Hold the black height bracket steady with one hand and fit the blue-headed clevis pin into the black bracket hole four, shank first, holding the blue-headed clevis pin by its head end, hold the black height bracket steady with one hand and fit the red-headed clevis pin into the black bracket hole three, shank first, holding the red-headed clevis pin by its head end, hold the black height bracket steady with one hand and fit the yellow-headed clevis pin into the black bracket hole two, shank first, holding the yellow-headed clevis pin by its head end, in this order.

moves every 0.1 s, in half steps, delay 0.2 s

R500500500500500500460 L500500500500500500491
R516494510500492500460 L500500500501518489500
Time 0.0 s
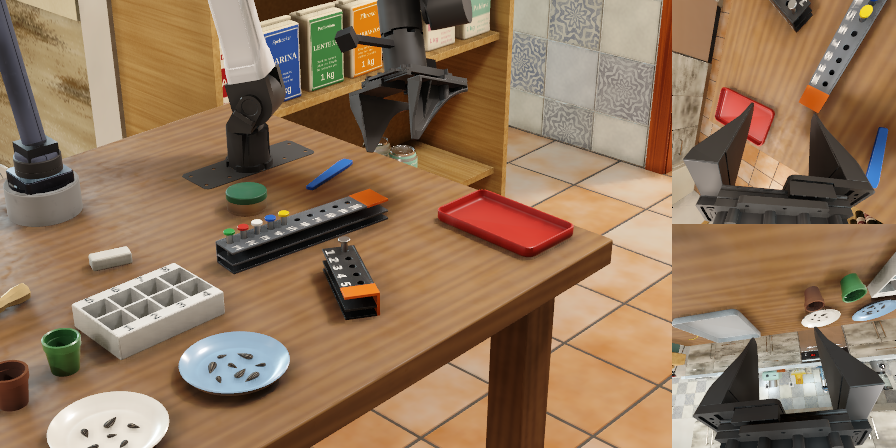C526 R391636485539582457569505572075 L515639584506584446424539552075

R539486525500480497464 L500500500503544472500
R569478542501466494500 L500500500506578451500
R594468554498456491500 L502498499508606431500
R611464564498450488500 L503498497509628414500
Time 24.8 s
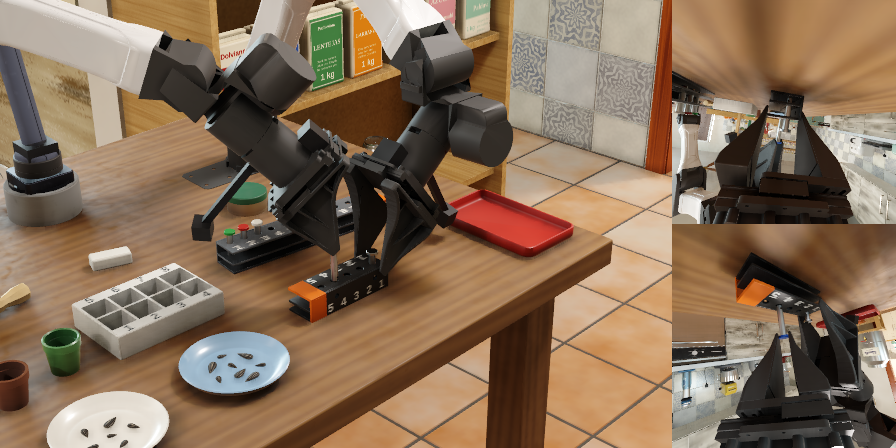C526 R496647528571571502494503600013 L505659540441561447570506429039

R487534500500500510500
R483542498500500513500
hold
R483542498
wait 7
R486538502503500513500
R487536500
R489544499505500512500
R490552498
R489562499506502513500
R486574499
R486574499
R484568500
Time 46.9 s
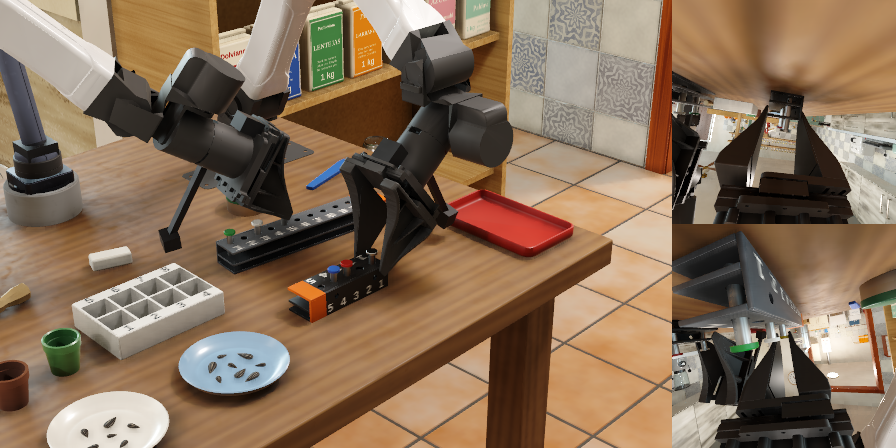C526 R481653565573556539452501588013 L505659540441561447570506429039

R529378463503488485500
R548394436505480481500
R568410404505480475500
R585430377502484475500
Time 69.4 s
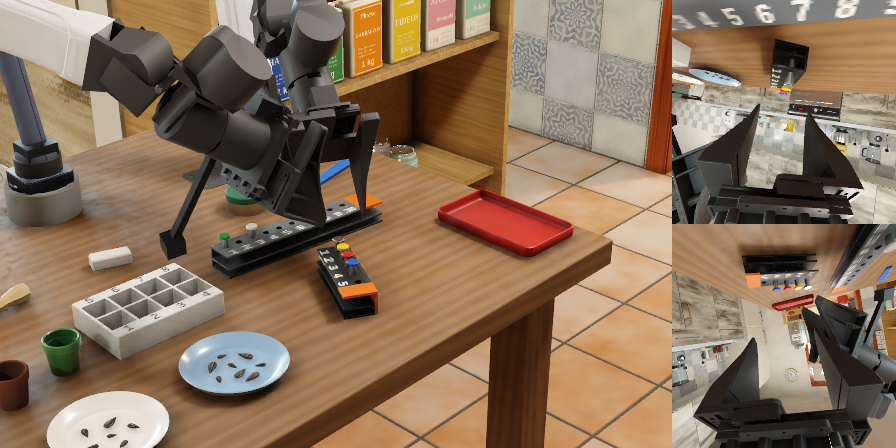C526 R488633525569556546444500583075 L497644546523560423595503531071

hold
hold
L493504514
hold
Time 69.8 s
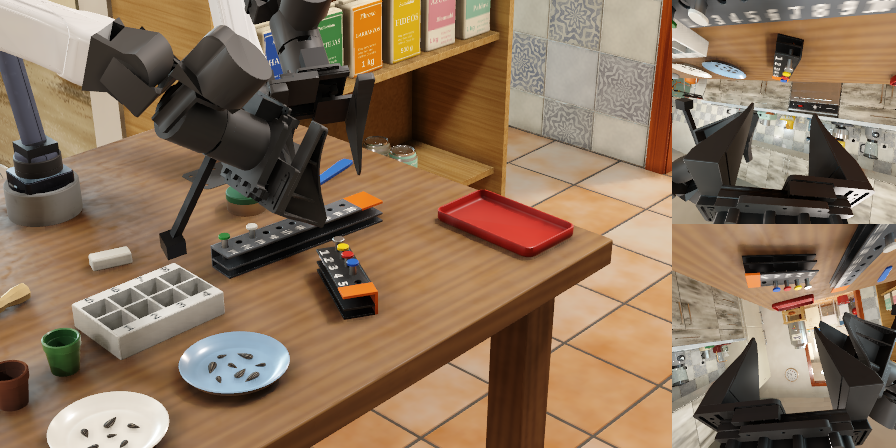C526 R488633525569556546444500583075 L494638555522561424595503531074

hold
hold
hold
hold
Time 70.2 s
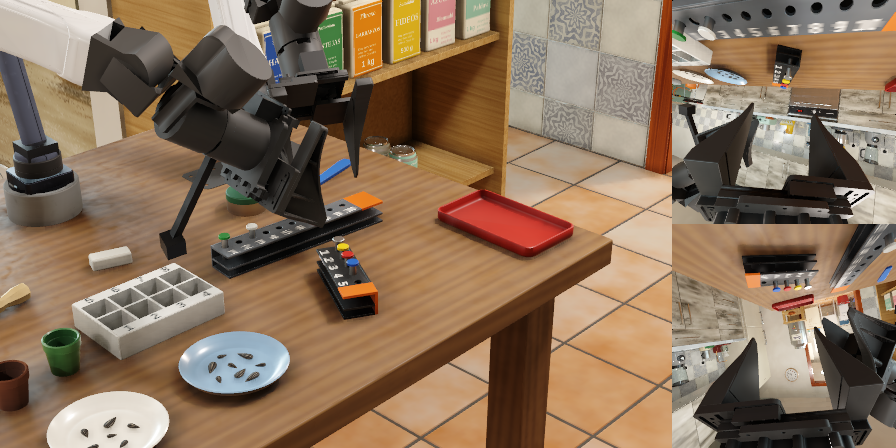C526 R488633525569556546444500583075 L493639556521564426595504531074

hold
hold
hold
hold
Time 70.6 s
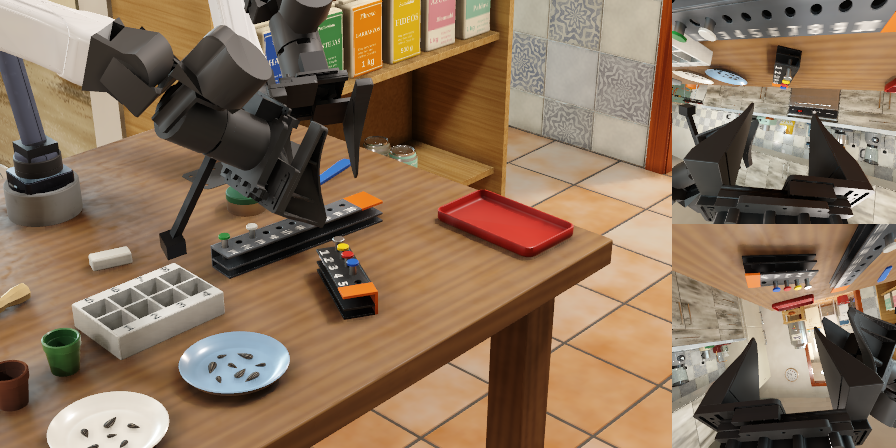C526 R488633525569556546444500583075 L493639556521564426595504531074

hold
hold
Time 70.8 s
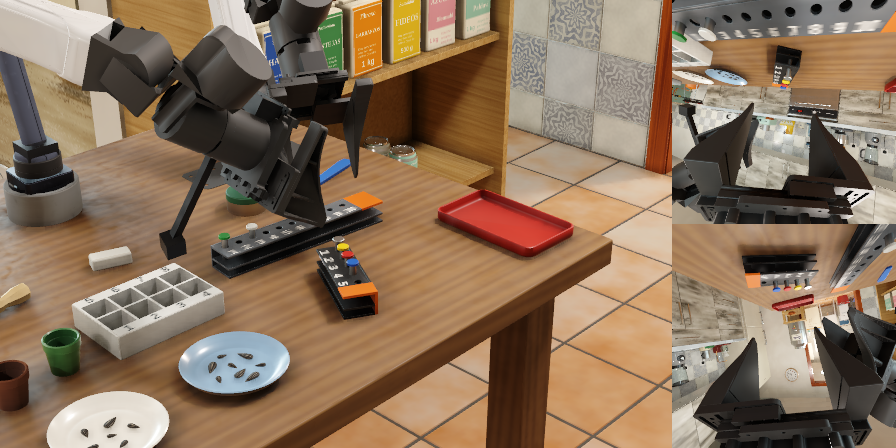C526 R488633525569556546444500583075 L493639556521564426595504531074

hold
hold
hold
hold
hold
hold
hold
hold
hold
hold
hold
hold
hold
hold
hold
hold
hold
hold
hold
hold
R488492505
hold
hold
hold
hold
hold
hold
hold
hold
hold
hold
hold
hold
hold
hold
hold
hold
hold
hold
hold
hold
hold
hold
hold
hold
hold
hold
hold
hold
hold
R489492506
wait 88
done
